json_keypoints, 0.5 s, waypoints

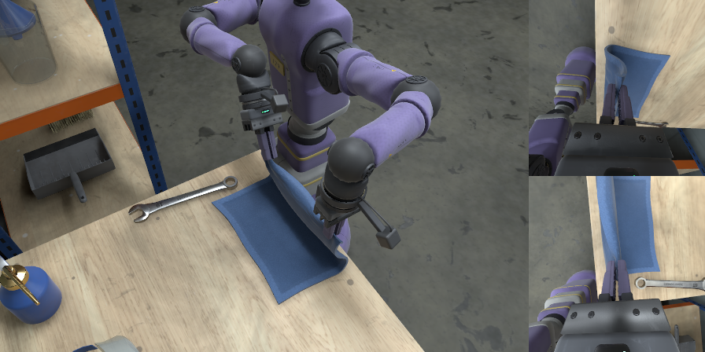R 292 257 1011, 13 63 -76, 99 1 17, 3. L 291 465 1014, 3 0 -100, 100 1 3, 5. Camera 597 753 1661, -32 -54 -78, -86 51 0
{"right": {"points": [277.1, 181.2, 1102.2, 280.8, 257.2, 1008.7, 303.8, 257.5, 1012.7]}, "left": {"points": [287.4, 464.2, 1133.7, 303.9, 464.7, 1014.2, 278.7, 464.4, 1013.4]}}

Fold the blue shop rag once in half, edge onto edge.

{"right": {"points": [340.6, 179.0, 1052.9, 353.6, 256.1, 961.2, 374.6, 256.4, 967.1]}, "left": {"points": [358.1, 463.3, 1086.9, 379.5, 463.7, 968.1, 352.7, 463.4, 966.3]}}
